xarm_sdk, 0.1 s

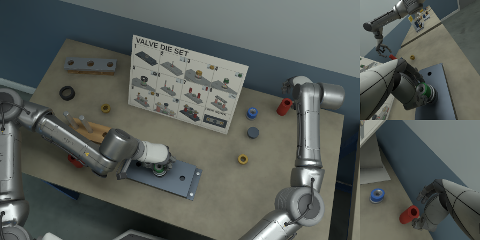R 825 -449 108, 0 0 -100, 90 44 0, 49, tips 13 18 134, 26 83 136, 7 83 135, -11 43 71. L 452 -49 95, 0 -1 -100, -34 94 -1, 29, tips 14 -25 134, 26 -70 136, 7 -71 135, -11 -47 60. Base. Camera 174 -203 1157, 40 11 -91, 26 -97 -1
right.set_servo_cartesian([825.5, -449.0, 108.0, -180.0, -0.2, 116.4])
right.set_gripper_position(402)
right.move_thumb(13.3, 18.1, 133.9)
right.move_index(25.7, 83.2, 135.6)
right.move_middle(6.8, 83.4, 135.5)
right.move_ring(-11.0, 43.5, 71.5)
left.set_servo_cartesian([452.0, -49.2, 95.1, -179.4, 0.1, -160.4])
left.set_gripper_position(240)
left.move_thumb(14.4, -24.9, 133.6)
left.move_index(26.3, -69.9, 136.0)
left.move_middle(6.7, -70.9, 135.1)
left.move_ring(-10.7, -46.9, 60.1)
base.move(0.0, 0.0, 0.0)

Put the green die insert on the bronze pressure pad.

right.set_servo_cartesian([825.6, -448.9, 108.3, -180.0, -0.1, 116.4])
right.set_gripper_position(400)
right.move_thumb(13.4, 17.8, 133.9)
right.move_index(25.7, 83.4, 135.6)
right.move_middle(6.8, 83.5, 135.5)
right.move_ring(-11.0, 43.3, 70.9)
left.set_servo_cartesian([451.9, -49.5, 92.7, -179.4, 0.1, -160.4])
left.set_gripper_position(120)
left.move_thumb(13.4, -45.9, 127.8)
left.move_index(24.0, -56.9, 132.0)
left.move_middle(6.8, -63.0, 131.8)
left.move_ring(-10.7, -46.9, 60.2)
base.move(0.0, 0.1, 0.0)
